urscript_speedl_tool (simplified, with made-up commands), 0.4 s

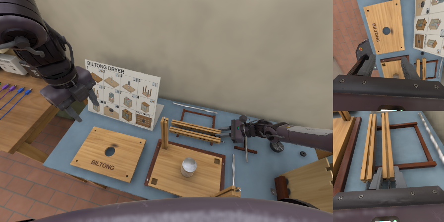R 273 715 375, -79 57 22, 27 0 96, 24. L -244 369 271, 0 100 -1, 51 1 86, 59. Base. Head -4 54. Camera 742, 0 81 59, 100 0 0

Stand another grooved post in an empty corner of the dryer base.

right: speedl(in_tool([0.075, 0.001, -0.049, -0.01, -0.05, 0.00]), a=5)
right: rq_move(254)
left: speedl(in_tool([0.000, 0.000, 0.000, 0.00, 0.00, 0.00]), a=5)
left: rq_move(119)
set_base([0.000, 0.000, 0.000])
set_head([0.00, 0.00])
